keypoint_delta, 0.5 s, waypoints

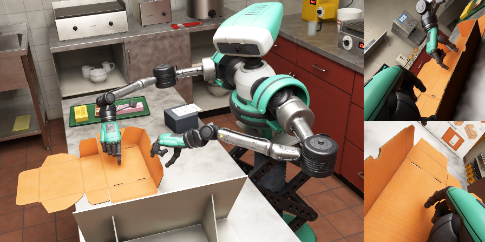R -296 817 1285, 1 100 0, 21 0 -98, 49, tips 15 3 125, 15 90 125, 6 43 74, -10 40 66, -21 39 60. L -119 744 1135, -49 87 -1, 80 44 -41, 30, tips 15 -16 124, 15 -78 125, 6 -44 74, -10 -40 66, -22 -39 60. Base. Camera 842, -3 47 88, 100 6 0

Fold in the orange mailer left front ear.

R502499501t500501500i500500500m500500500r500500500l500500500 L500500499503502499496498503t500500500i500500500m500500500r500500500l500500500 B500499500
